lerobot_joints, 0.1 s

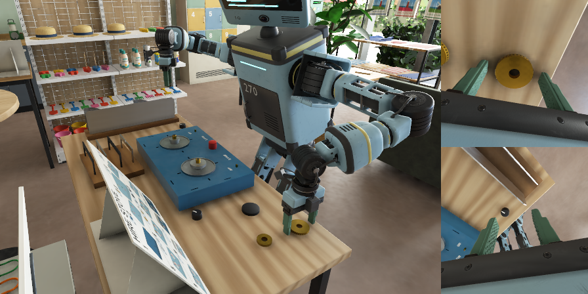R joints 118 84 -84 125 100 -102 76, 344 -402 215, 1 0 -100, -56 -83 -1, 54. L joints 120 94 -122 112 81 -73 -72, 324 517 14, -1 1 -100, -100 3 1, 83. Torso joints 475. Base. Camera 864 982 614, -45 -76 -46, -86 51 0
{"right_j1.pos": 117.8, "right_j2.pos": 83.9, "right_j3.pos": -84.4, "right_j4.pos": 124.6, "right_j5.pos": 100.1, "right_j6.pos": -102.3, "right_j7.pos": 76.1, "right_grip.pos": 49, "left_j1.pos": 119.7, "left_j2.pos": 93.9, "left_j3.pos": -122.3, "left_j4.pos": 112.2, "left_j5.pos": 81.0, "left_j6.pos": -72.8, "left_j7.pos": -71.6, "left_grip.pos": 75, "t1.pos": 475.3, "forward.pos": 0.0, "left.pos": 0.0, "turn_left.pos": 0.0}

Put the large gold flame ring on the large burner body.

{"right_j1.pos": 117.8, "right_j2.pos": 83.9, "right_j3.pos": -84.4, "right_j4.pos": 124.6, "right_j5.pos": 100.1, "right_j6.pos": -102.3, "right_j7.pos": 76.1, "right_grip.pos": 49, "left_j1.pos": 119.7, "left_j2.pos": 93.9, "left_j3.pos": -122.3, "left_j4.pos": 112.2, "left_j5.pos": 81.0, "left_j6.pos": -72.8, "left_j7.pos": -71.7, "left_grip.pos": 39, "t1.pos": 475.3, "forward.pos": 0.2, "left.pos": 0.0, "turn_left.pos": 0.0}
